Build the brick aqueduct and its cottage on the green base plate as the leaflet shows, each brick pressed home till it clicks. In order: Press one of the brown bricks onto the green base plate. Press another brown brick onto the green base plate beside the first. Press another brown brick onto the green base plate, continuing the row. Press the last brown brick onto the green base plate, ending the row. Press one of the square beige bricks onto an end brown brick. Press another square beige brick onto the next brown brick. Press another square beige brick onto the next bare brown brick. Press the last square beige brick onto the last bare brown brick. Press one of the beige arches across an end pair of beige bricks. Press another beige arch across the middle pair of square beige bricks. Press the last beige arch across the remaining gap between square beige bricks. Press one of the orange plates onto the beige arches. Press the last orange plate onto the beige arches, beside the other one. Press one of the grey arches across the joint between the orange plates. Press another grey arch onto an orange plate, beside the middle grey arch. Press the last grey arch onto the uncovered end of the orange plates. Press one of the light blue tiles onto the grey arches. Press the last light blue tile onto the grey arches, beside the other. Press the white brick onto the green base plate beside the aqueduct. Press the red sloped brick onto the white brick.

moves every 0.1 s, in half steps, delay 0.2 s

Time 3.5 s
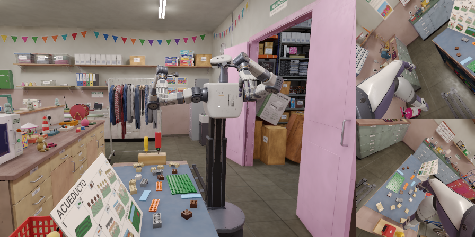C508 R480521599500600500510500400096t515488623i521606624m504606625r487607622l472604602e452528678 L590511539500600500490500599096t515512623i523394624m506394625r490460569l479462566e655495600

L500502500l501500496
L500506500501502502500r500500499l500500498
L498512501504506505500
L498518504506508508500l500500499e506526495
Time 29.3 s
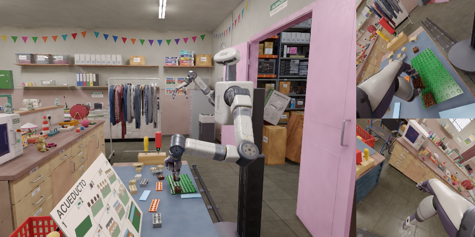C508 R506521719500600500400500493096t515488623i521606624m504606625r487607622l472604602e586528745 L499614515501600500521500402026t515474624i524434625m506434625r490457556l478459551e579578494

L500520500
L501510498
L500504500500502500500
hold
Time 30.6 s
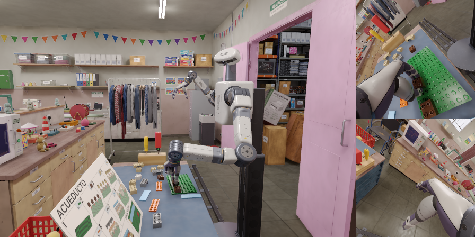C508 R506521719500600500400500493096t515488623i521606624m504606625r487607622l472604602e586528745 L498621519500600500518500402026t515474624i524434625m506434625r490457556l478459551e579580497

L500508500
L500508500
L500508500t504470489
hold
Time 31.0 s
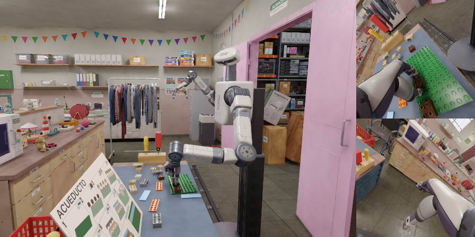C508 R506521719500600500400500493096t515488623i521606624m504606625r487607622l472604602e586528745 L498623519500600500518500402026t515474624i524434625m506434625r490457556l478459551e579581497

hold
L501504498
L499500497498498499500
hold
L499500497500498500500
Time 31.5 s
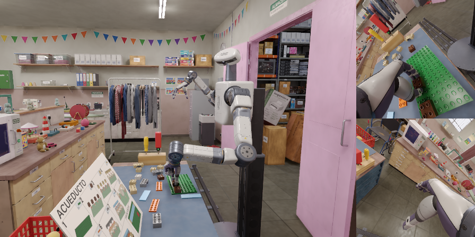C508 R506521719500600500400500493096t515488623i521606624m504606625r487607622l472604602e586528745 L498623519500600500518500402026t515474624i524434625m506434625r490457556l478459551e579581497

L499502497
L500504500
Le500506507
L500506500
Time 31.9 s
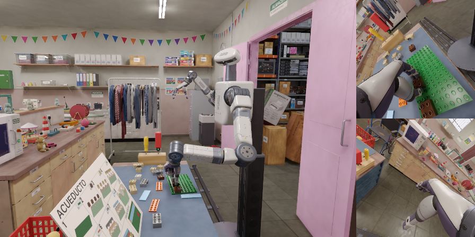C508 R506521719500600500400500493096t515488623i521606624m504606625r487607622l472604602e586528745 L498623519501600499520499402026t515474624i524434625m506434625r490457556l478459551e579581497

hold
hold
L500512500t504468488i498516495m499515494
L500518500t504466486i497517494
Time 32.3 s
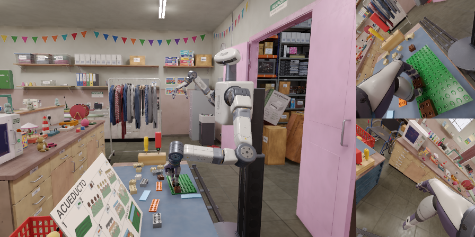C508 R506521719500600500400500493096t515488623i521606624m504606625r487607622l472604602e586528745 L498623519500600499520499402026t515474624i524434625m506434625r490457556l478459551e579581498

L500522500m499516493
L500522500
hold
L500518500
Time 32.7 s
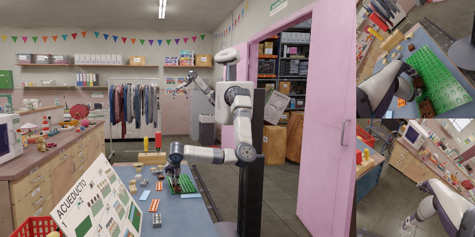C508 R507521720500600500400500493096t515488623i521606624m504606625r487607622l472604602e586528745 L498624519500600499519499402025t515474624i523434625m506434625r490457556l478459551e579581498

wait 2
L500510500t502473492i499513497m499512496
L500502500t501491498i500504499m500504499
L500502500501500498500t500501500i500499500m500499500
L500498500t500503500i499497500m500497500
